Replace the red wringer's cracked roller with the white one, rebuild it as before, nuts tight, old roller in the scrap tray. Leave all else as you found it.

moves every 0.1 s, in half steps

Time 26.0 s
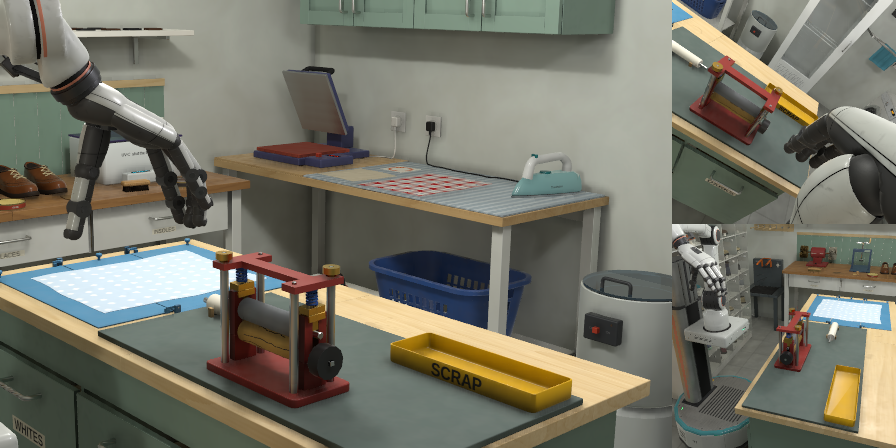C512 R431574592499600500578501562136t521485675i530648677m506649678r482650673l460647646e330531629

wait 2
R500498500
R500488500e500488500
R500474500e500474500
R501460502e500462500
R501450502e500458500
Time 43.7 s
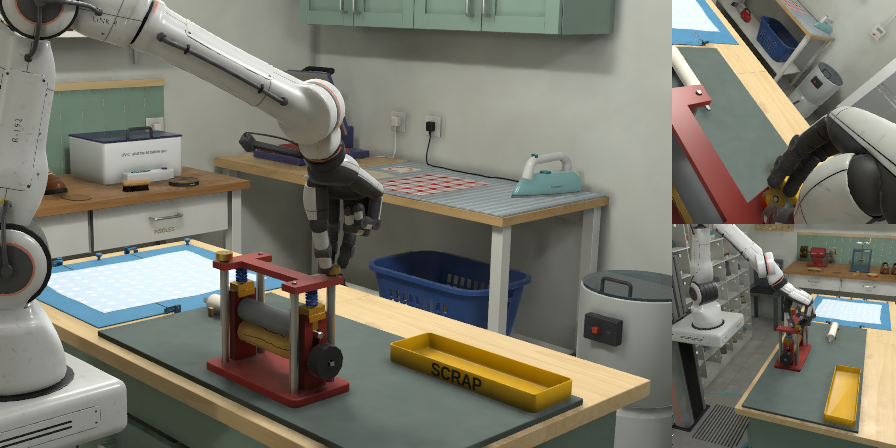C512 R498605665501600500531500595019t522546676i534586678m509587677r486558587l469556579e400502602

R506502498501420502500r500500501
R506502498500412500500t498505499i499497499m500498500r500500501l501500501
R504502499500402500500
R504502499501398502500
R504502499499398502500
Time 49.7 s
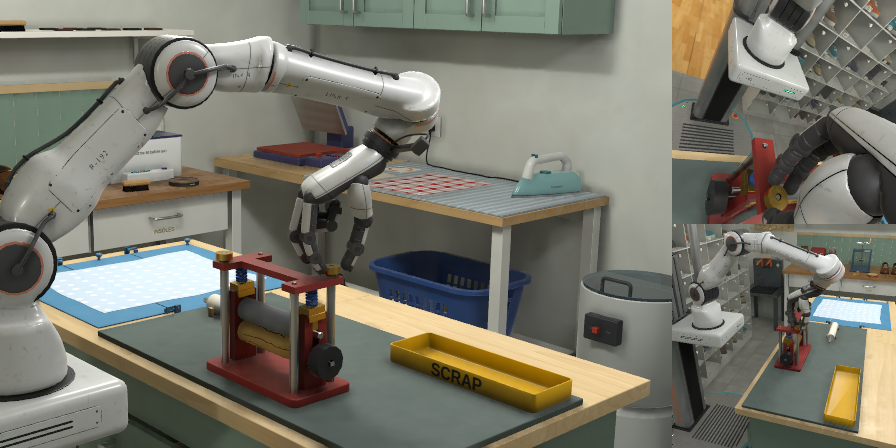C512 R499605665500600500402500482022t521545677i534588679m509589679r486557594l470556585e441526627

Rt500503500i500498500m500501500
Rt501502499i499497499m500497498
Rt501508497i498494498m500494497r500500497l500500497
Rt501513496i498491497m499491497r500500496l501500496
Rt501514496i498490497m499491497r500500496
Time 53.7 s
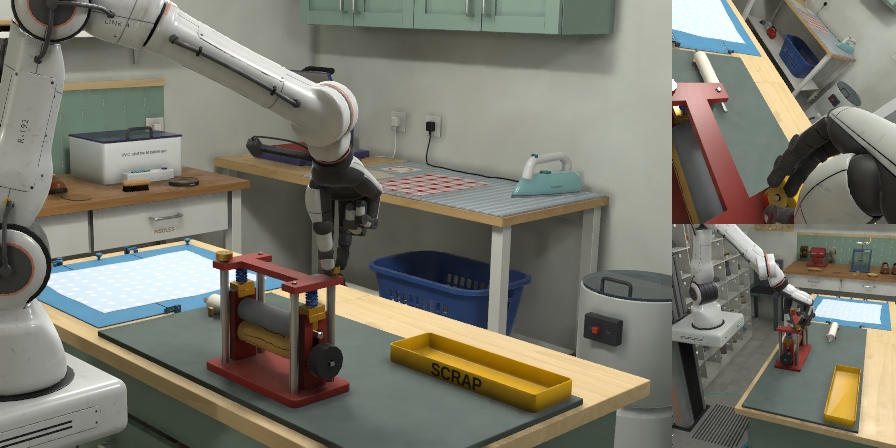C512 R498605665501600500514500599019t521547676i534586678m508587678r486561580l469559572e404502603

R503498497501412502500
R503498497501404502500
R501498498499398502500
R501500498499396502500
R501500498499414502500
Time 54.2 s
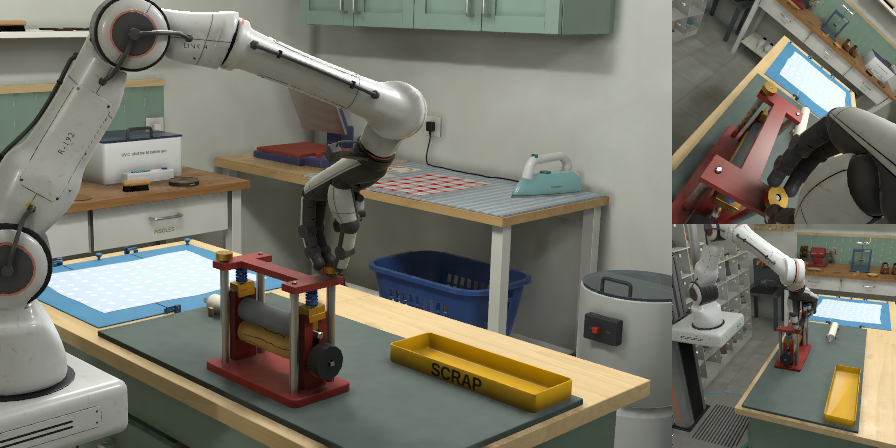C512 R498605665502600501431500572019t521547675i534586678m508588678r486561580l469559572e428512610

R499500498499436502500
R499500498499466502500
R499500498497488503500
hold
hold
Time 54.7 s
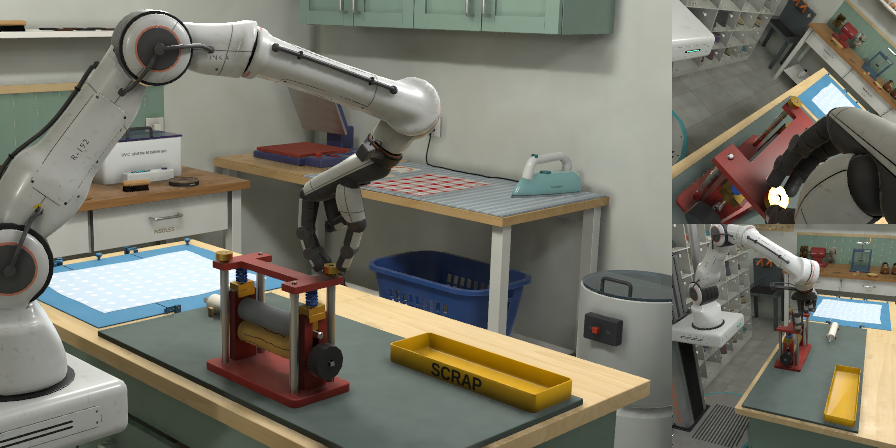C512 R498605665500600500416500555019t520547675i534586678m508588678r486561580l469559572e435517615

R499500498501504502500t500510497i499494498m500493497
R499500498500510500500t500504499i499498499m500497499
R499498498500522500500t500499500i500501500m500501500
R498498499500534500500i500501500m500501500
R499498498502550499500t501498500i500502500m500502500
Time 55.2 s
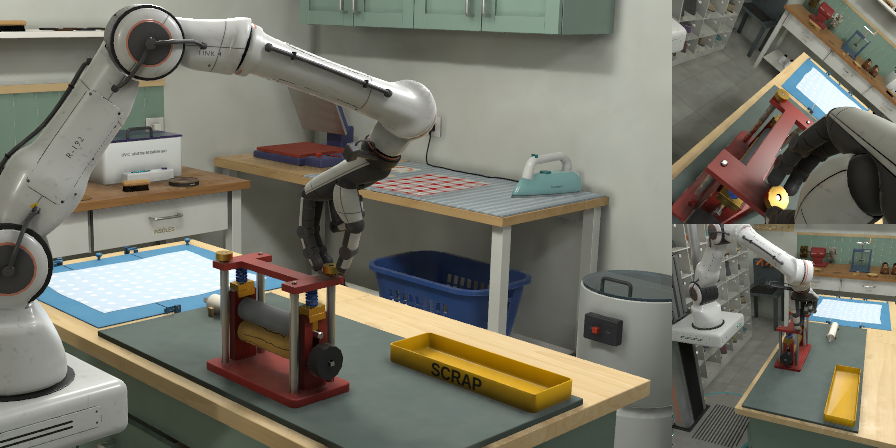C512 R498605665500600500429500570022t519545676i534587678m508590678r486561580l469559572e433515613

R499496498502564499500t501498500i500502500m500502500
R497494497502584499500t501495500i500506500m500505500r500499501l500499501
R498494499501596498500t501494501i499508500m500505500r500499502l501498505
R498494499501596498500r500497509l500498504
R496494499501594498500t501497501i499502500r500498506l501498508
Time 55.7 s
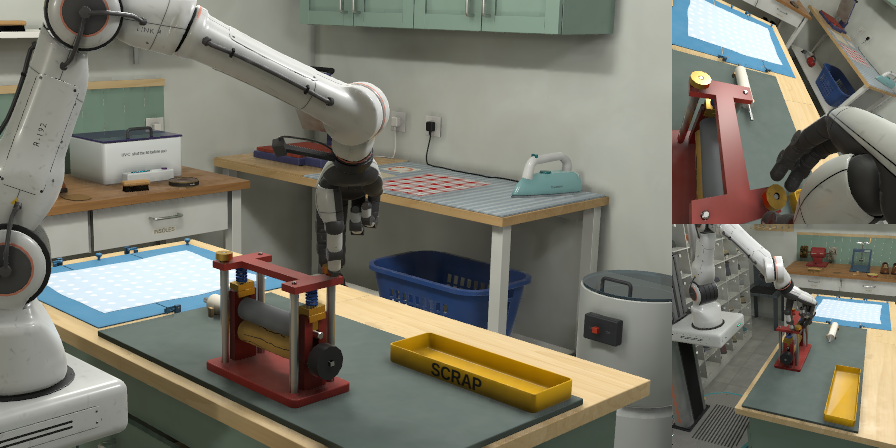C512 R498605665498600499503501600036t521539676i534597678m508595678r486558586l469557577e414505605

R496494499501584496500r500499504
R496494499501574496500i500499500m501500500r500500503l501500504
R498494499501564496500l501500503
R498496501501556496500r500500503
R496496501499548498500r500500503
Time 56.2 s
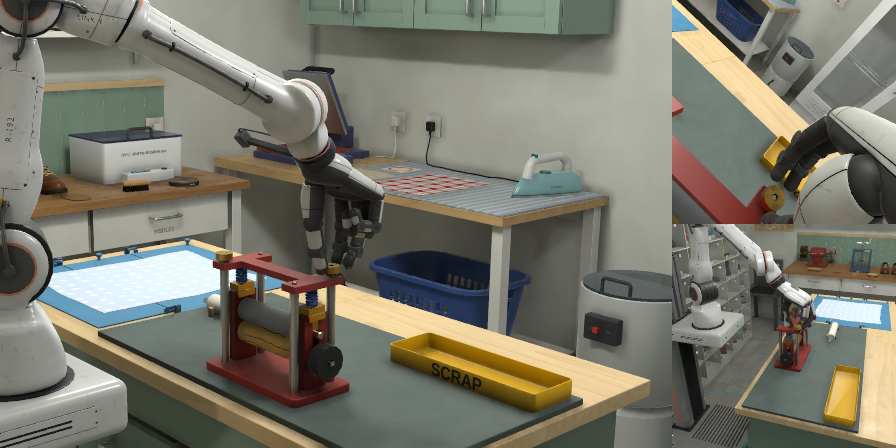C512 R498605664499600500562500578037t521538677i534596678m509596678r486557591l470556584e395501600

R496498501499542498500r500500503l500500501
R498498501499540498500r500500503
R498498501499538498500
R498498501499536498500
R498498501499532498500
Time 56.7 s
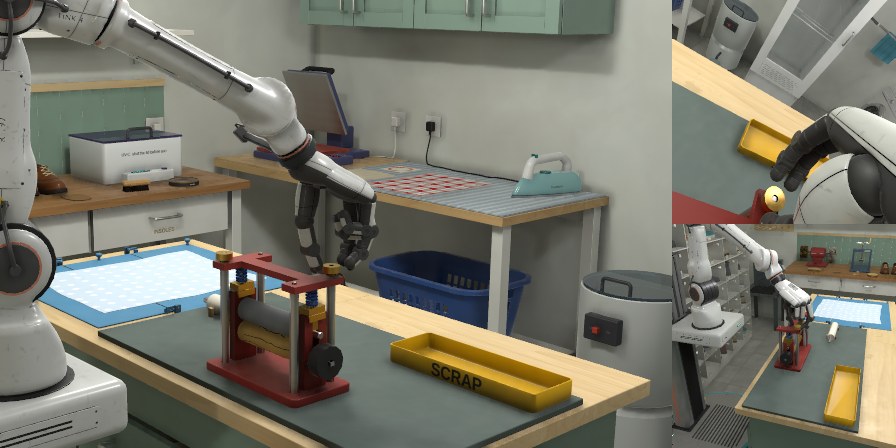C512 R498605665500600501586500551037t521538677i534596678m509596678r486557594l469556584e389501598

R498498501498532501500
R498500501498536501500
R498498501498538501500
R498500501498542501500
R500500500498548501500
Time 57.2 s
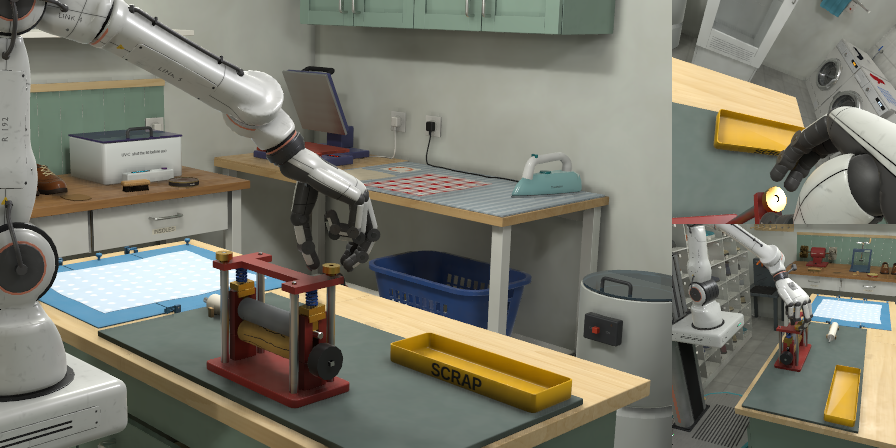C512 R498605665499600501599501517037t521538677i534596678m509596678r486557594l469556584e389500599

R500500500498554501500
R500500500498568501500
R500500500498582501500
R500500500496592501500
R498500501496596501500
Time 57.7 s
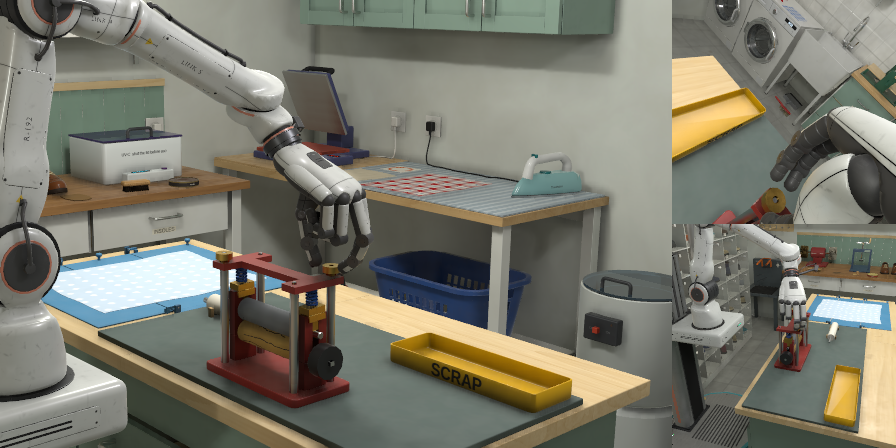C512 R498604665501600502585500447037t521538677i534596678m509596678r486557594l469556584e397502608

R498502501497600503500
R500502500499602502500
R500504500499602504500
R498504499499604504500
R498504499500606506500
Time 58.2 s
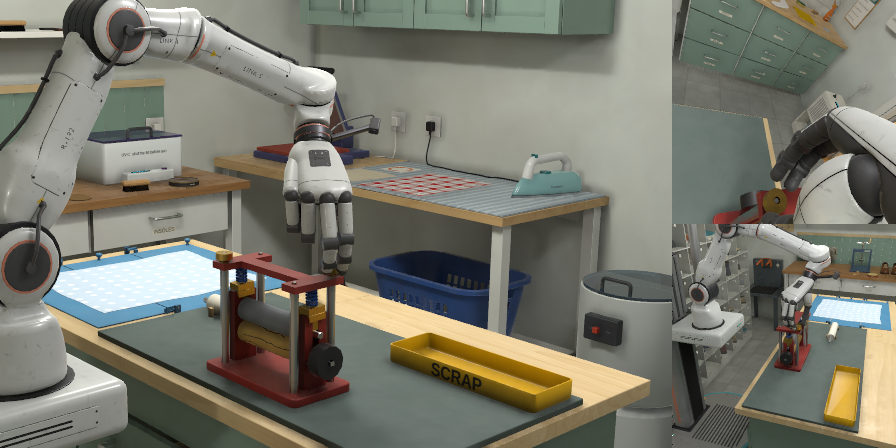C512 R499604665502600501504501400037t521538677i534596678m509596678r486557594l469556584e417512627

R498502501500604506500
R499502498501604504500
R499504498501606504500
R499502498503604503500
R500502500503602503500
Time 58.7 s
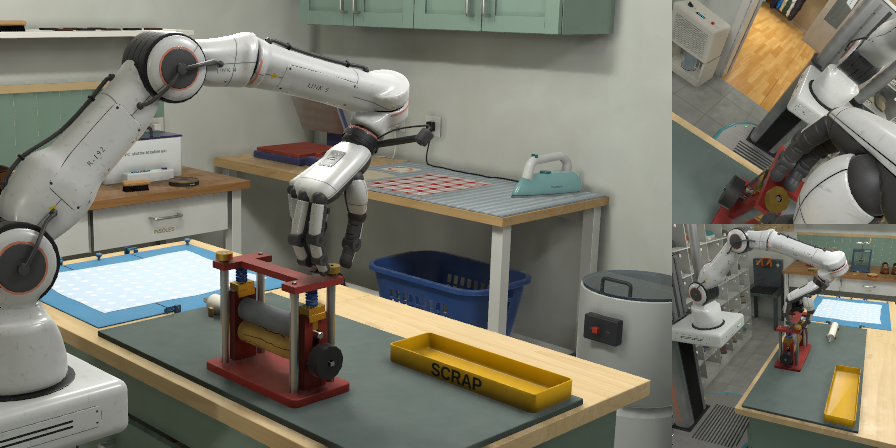C512 R499605665502600499419501442037t521538677i534596678m509596678r486557594l469556584e436525632

R498500499503590503500
R498498499505568503500
R498498501504544501500
hold
hold
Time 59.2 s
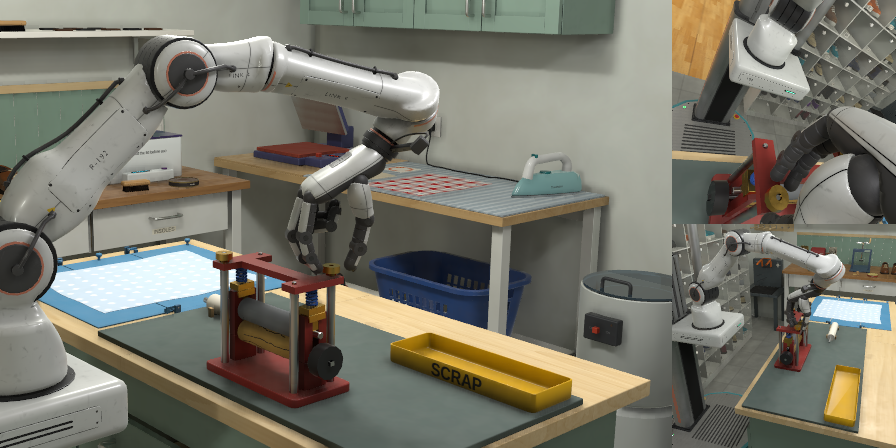C512 R499605665500600499402500482037t521538677i534596678m509596678r486557594l469556584e441526627

R498498499502500501500
hold
R498498499t500502500i500499500m500498500
Rt500507500i500494500m500492500
Rt500512500i500488500m500487500
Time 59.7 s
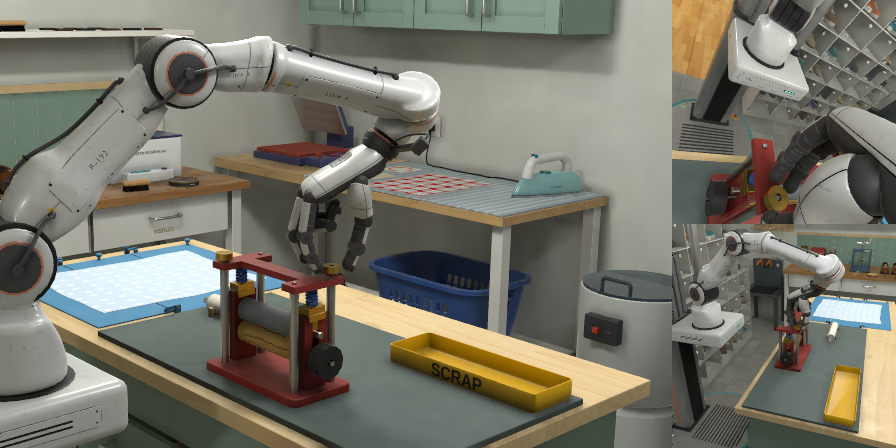C512 R499605665500600500402500482028t521542677i534592678m509590679r486557594l469556584e441526627

Rt500511500i500488500m500494500
Rt500499500i500495500m500499499
Rt500505498i499499499m499495498r500500499
Rt501512496i499497498m499491497r500500496l501500497
Rt501516495i499494497m499490496l501501496
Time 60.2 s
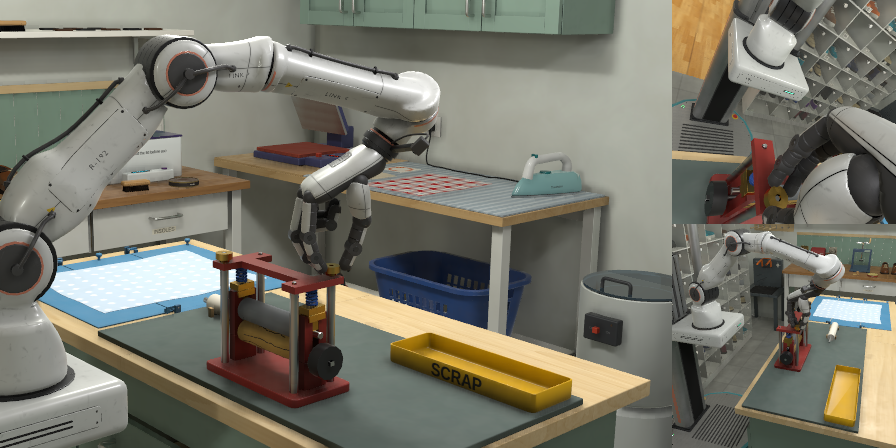C512 R499605665500600500402500482021t522545677i534587678m509588679r486557592l470556583e441526627

Rt501512497i499495498m500492497r500500496
R498498499500492500500r500500496l501501496
R498500499500480500500t500511497r500500496
R498500499499462498500r500501496l500501497
R498500499499446498500t500512497r500501496l500501497
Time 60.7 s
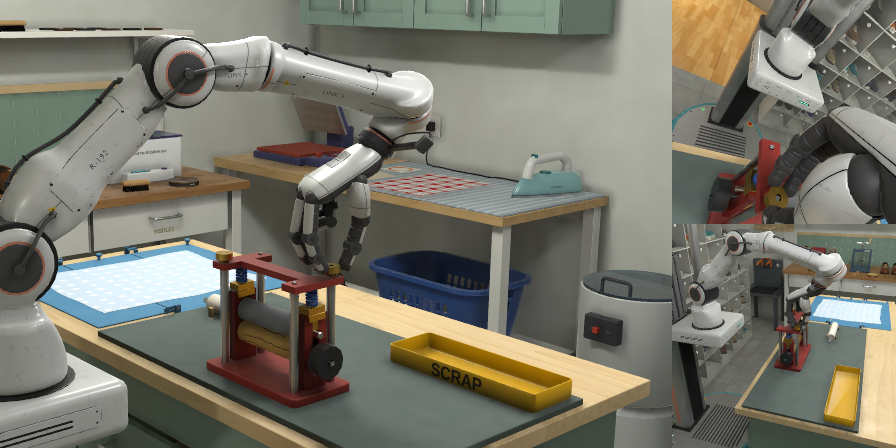C512 R499605665500600501408501462021t522545677i534587678m509587679r486558585l470558577e441526628

R496500499499426498500t500514496i499494499m499492497r500501496l500501497
R498500499500406500500t500516495i499493498m499491496r499501496l500501497
R496500499498396499500t500517495r499501497l500501497
R496500499498392499500r499502498
R496498499498394499500r500502498
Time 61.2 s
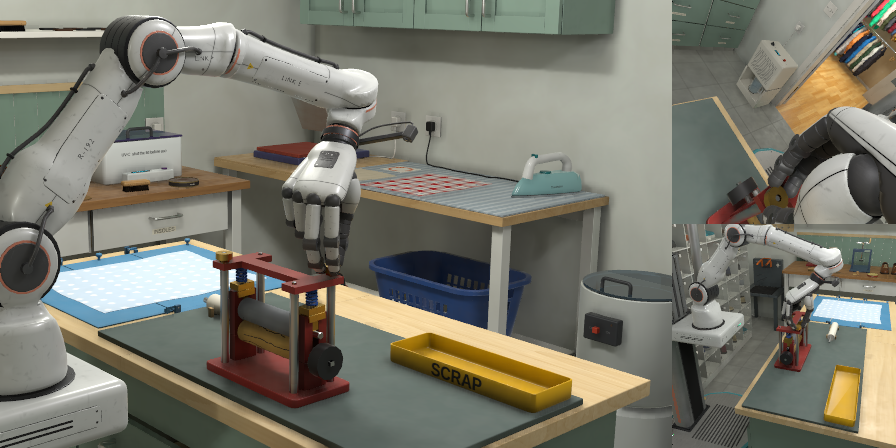C512 R499605665499600501473501404020t522545677i534586678m508587678r486560580l469559573e429519632

R498498499497396497500l500500499
R497498497499392496500
R497498497499394498500
R497498497499398498500
R497498497501398498500
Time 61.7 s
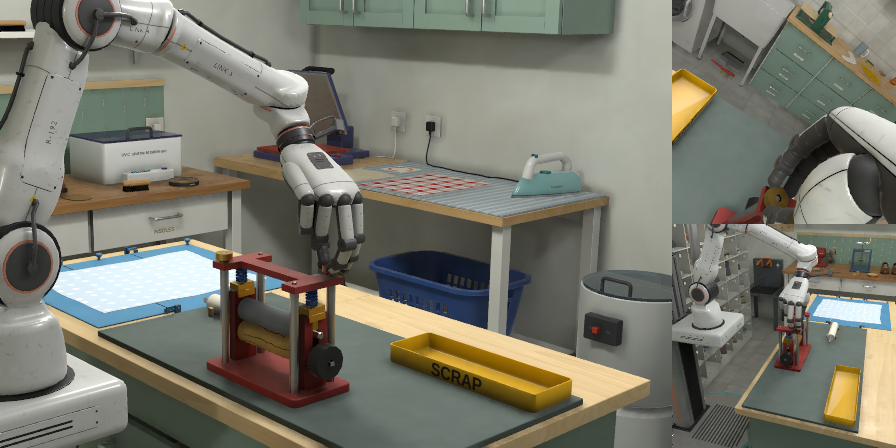C512 R498605665499600500566501425020t522545677i534586678m508587678r486560579l469559572e408506619

R497498497503400497500
R497498497503404495500
R497496497503410495500t499517495m500492497r499501500
R498496494501420498500
R499498496501430498500
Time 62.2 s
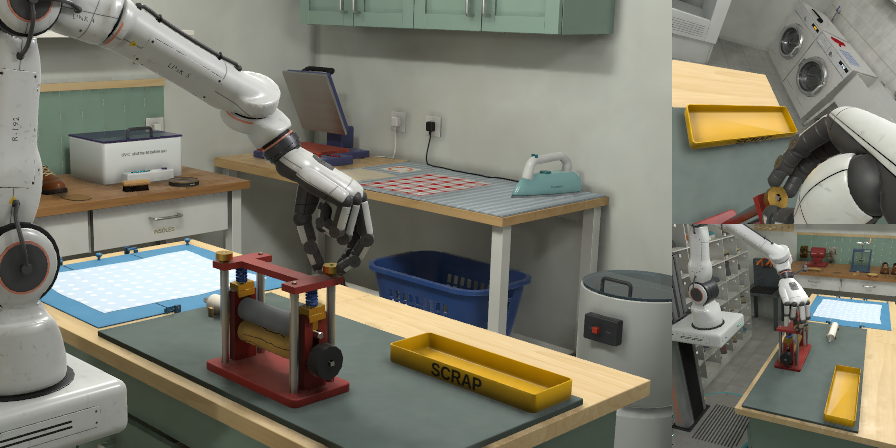C512 R498606665499600499600501498020t522545677i534586678m509587678r485561580l469559572e392501602

R499496496503442497500
R500496494504452499500
R501496496504458499500
R501496496504462499500
R501496496504464499500
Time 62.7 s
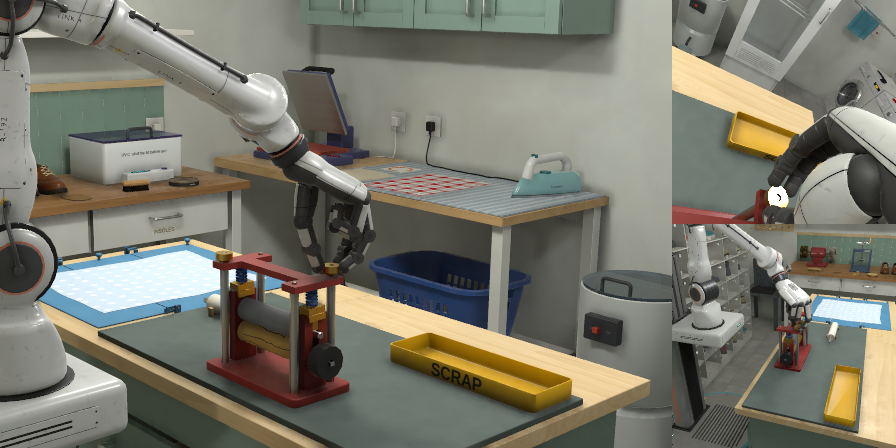C512 R498606665500600499591501541020t522546676i534587678m509587678r485561580l469559572e388500599

R501496496502466499500
R501496496502466499500
R503496495502466499500
R503496495502464499500
R503496495502462499500t498516495
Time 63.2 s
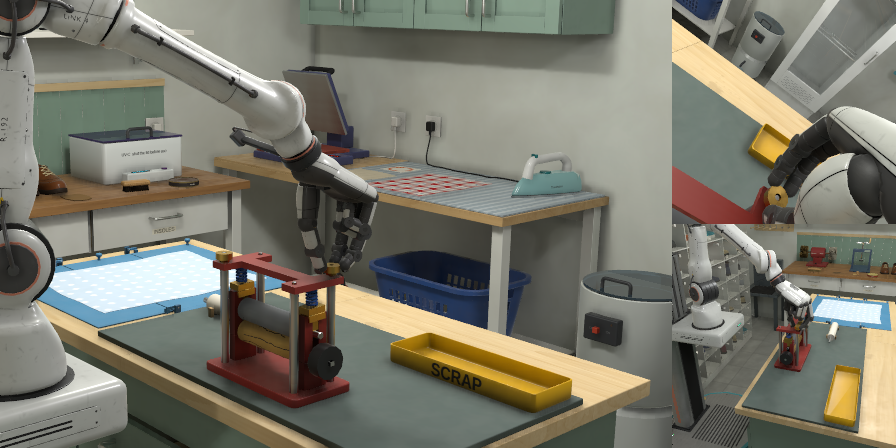C512 R498606665500600499572501569020t522546676i534587678m509587679r485561580l469559572e391501599

R503496497502458499500
R503496497502454501500
R503496497502446501500
R503498497502438499500
R503498497502430499500
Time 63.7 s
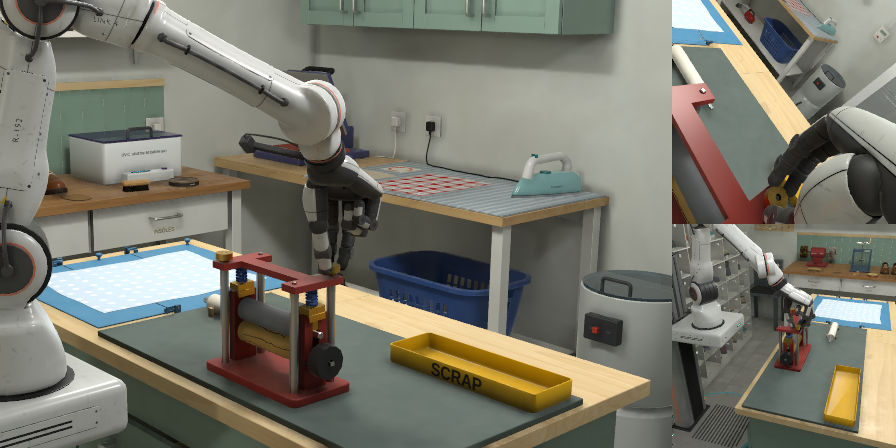C512 R498606665501600499529500596020t522546676i534587678m509588679r485561580l469559572e400502602

R503498497502422501500
R503498497501412502500
R503498497501404502500
R502498499501400504500
R502498499499398504500
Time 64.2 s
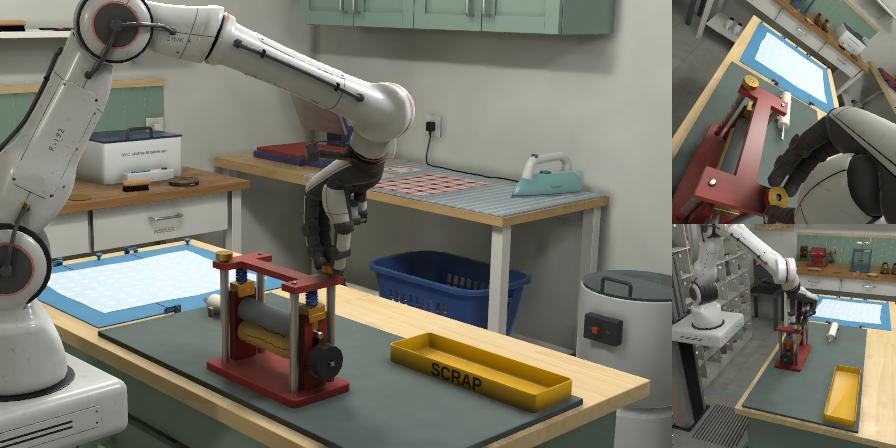C512 R498605665502600501445500584020t521546676i534587678m509588679r485561580l469559572e423509608

R502498499499412502500
R500498500499434502500
R499498498499466502500
hold
R500498500499498502500
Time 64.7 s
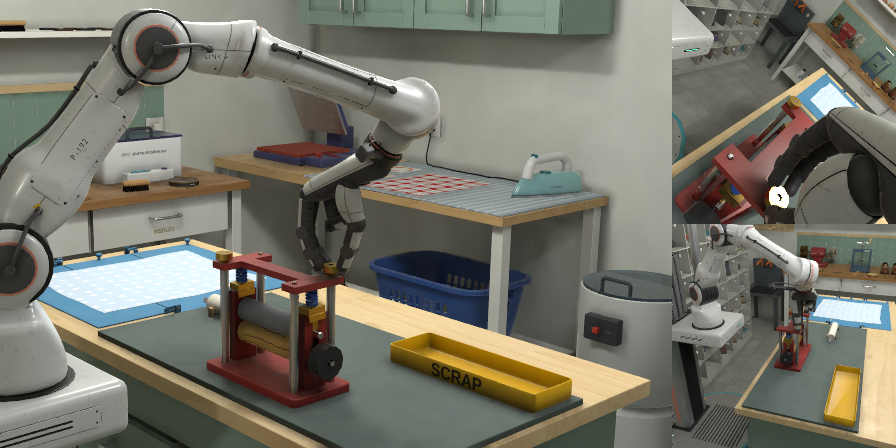C512 R498605665501600501417500555020t520546676i534587678m509588679r485561580l469559572e435517614

hold
hold
R498498499500506500500t499512497i499494499m500491497
R498498499500510500500t500505499i500498499m500497499
R498498499500520500500t500499500i500501500m500501500
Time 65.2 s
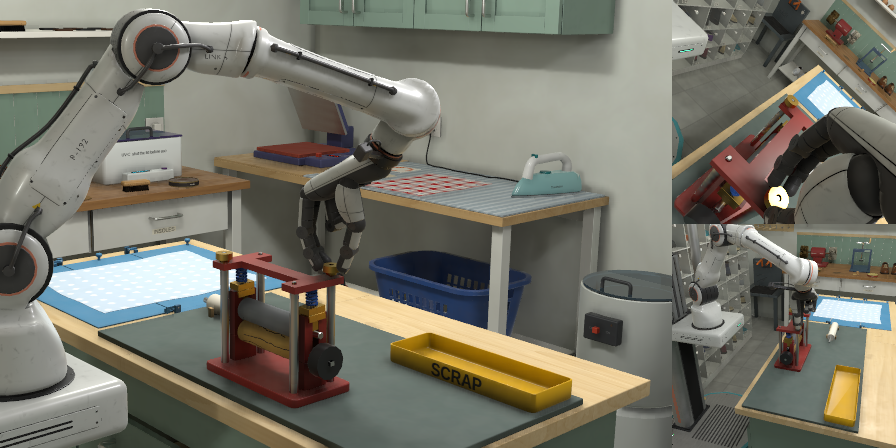C512 R498605665500600500420500559021t520545677i534587678m509589679r485561580l469559572e435517614

R499498498500534500500i500502500m500501500
R499498498500550500500t500499500i500502500m500502500
R499498498500566500500t501498500i500502500m500502500
R497496497502584499500t501495500i500505500m500505500r500499501l500499501
R498494499501596498500t501493500i499507500m500506499r501497504l501498505
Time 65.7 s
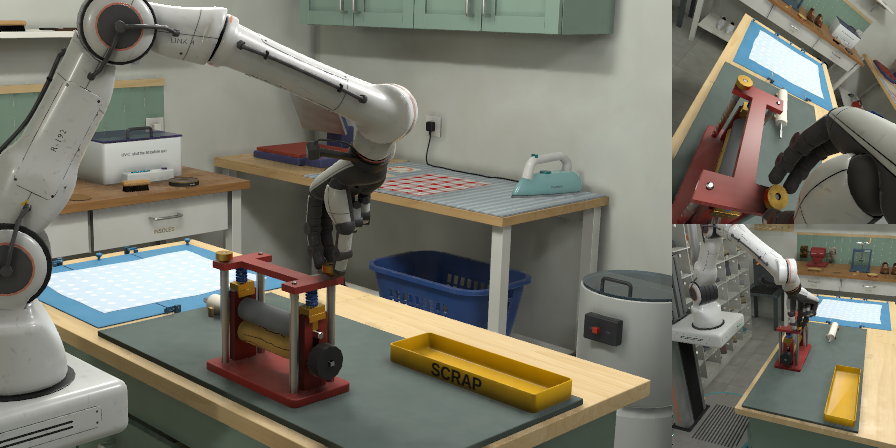C512 R498605665499600499467500594031t521541677i534592678m509594679r485560580l468559573e424510608

R497492497501600498500m500504499r501496506l501498504
R496492499503594497500i500502500m500501499r500498508l501498508
R496494499503584495500l501499505
R496496499501574496500r500500503l500500504
R498496499499566498500r500500503l501500502
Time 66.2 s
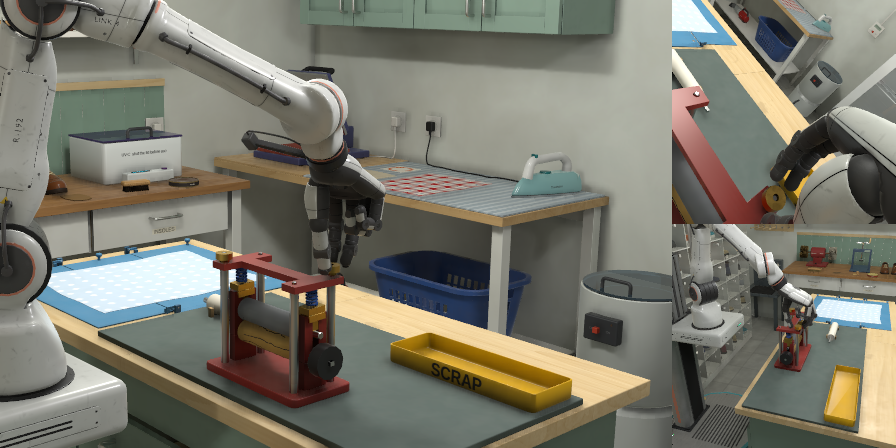C512 R498605665499600500545500589037t521537676i534596678m509596678r486557589l469556581e401502602

R498496499499556498500r500500503l501500502
R498498499499548496500r500500503l501500502
R496500499499544498500r500500503l500500502
R496498501499540498500r500500502l500499502
R498498501499538498500
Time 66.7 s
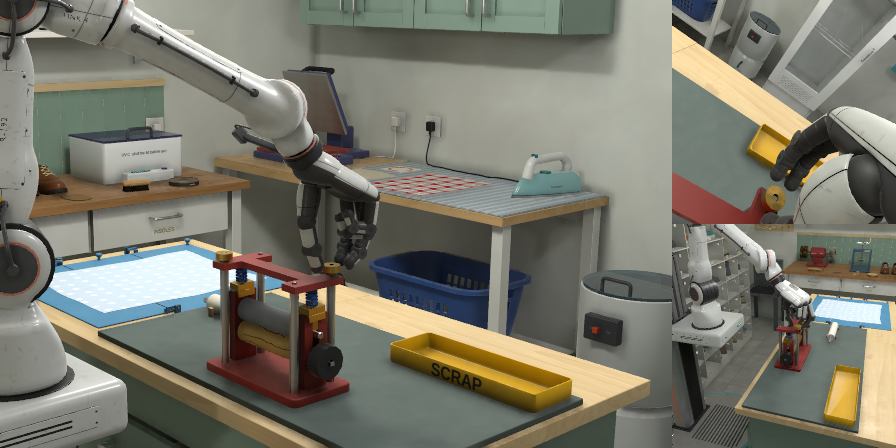C512 R498605665499600501579500562038t521537676i534596678m509596678r486557594l469555585e390501599

R498498501499534498500
R498498501499534498500
R498498501498534499500
R498500501498534501500
R500500500498536501500
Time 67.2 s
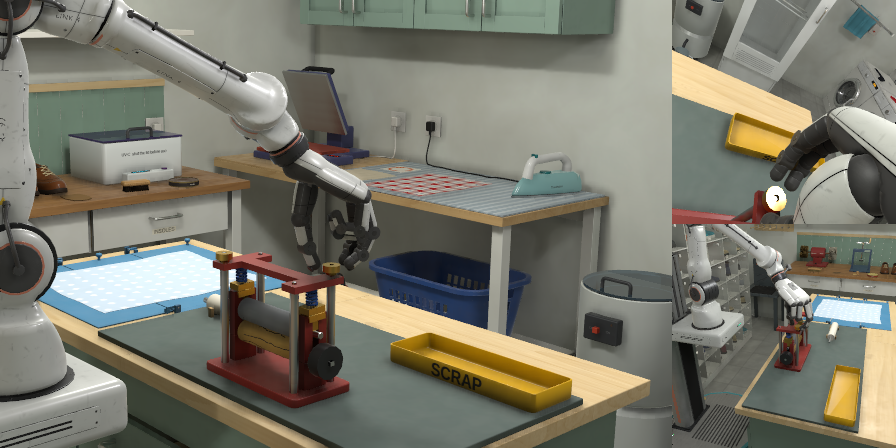C512 R498605665499600501594500533038t521537676i534596678m509596678r486557594l469555585e388500598

R498500501500542500500
R498500501500546500500
R500500500498552501500
R500500500496566501500
R500500500498580501500
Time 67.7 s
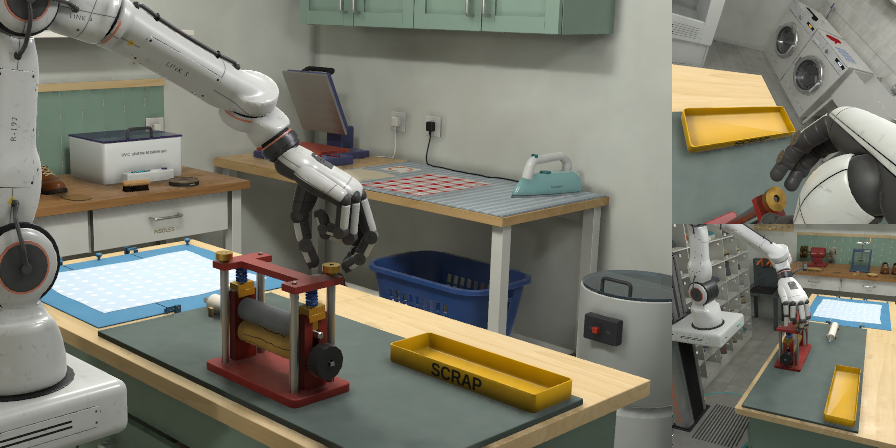C512 R498604665500600501598500481037t521537676i534596678m509596678r486557594l469555585e392501602

R500502500498592501500
R500502500497598503500
R498502501497598505500
R498502501497602505500
R498504501499604504500
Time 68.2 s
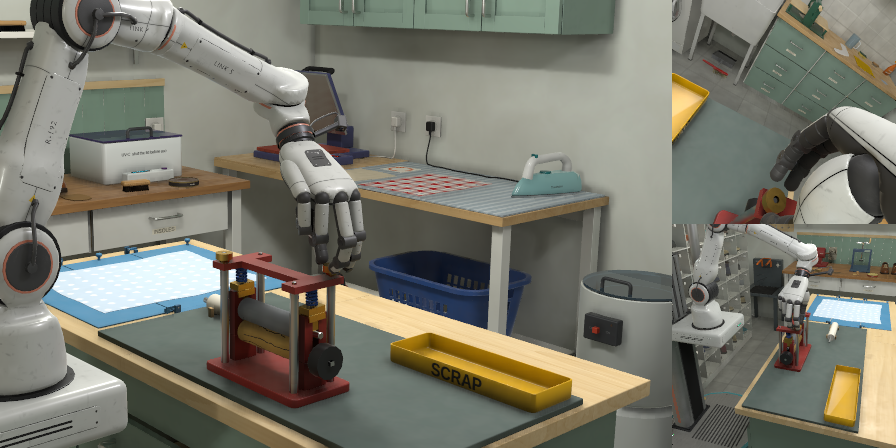C512 R498604665501600501544501410037t521537676i534596678m509596678r486557594l469555585e408506619

R498504501499606504500
R498504499499604504500
R498504499499604504500
R499504498502604506500
R499504498502604506500
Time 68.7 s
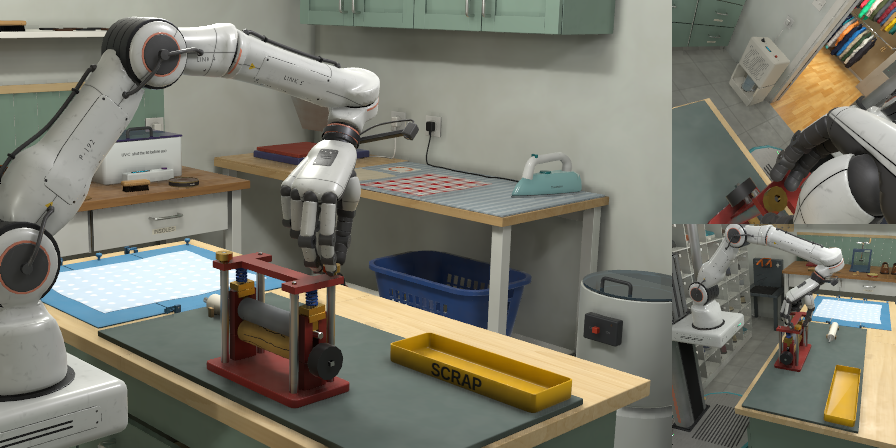C512 R499605665501600500449501414037t521537676i534596678m509596678r486557594l469555585e429520632

R499502496503604503500
R499502498503604503500
R499500498503590503500
R498500499503572503500
R498498499505546503500
